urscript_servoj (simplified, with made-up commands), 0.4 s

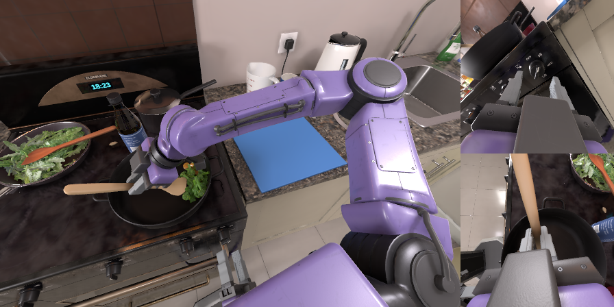R joints 114 38 76 121 -69 -44 3, 427 59 1052, 20 66 -72, 97 -4 23, 16. L joints -12 12 94 105 106 -90 64, 238 -90 848, 99 -17 0, -11 -63 -77, 56. Torso joints 733. Base. Head -26 50. Camera 120 -34 1445, 58 -28 -77, -44 -90 0
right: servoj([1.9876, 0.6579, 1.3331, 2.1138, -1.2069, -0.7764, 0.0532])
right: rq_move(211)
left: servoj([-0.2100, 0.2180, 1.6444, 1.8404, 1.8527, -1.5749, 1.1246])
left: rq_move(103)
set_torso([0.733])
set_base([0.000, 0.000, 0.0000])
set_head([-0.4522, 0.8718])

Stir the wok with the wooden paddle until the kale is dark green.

right: servoj([2.0721, 0.4359, 1.2705, 1.9745, -1.7011, -0.7195, 0.7802])
right: rq_move(255)
set_base([0.000, 0.000, -0.0001])
set_head([-0.4509, 0.8711])
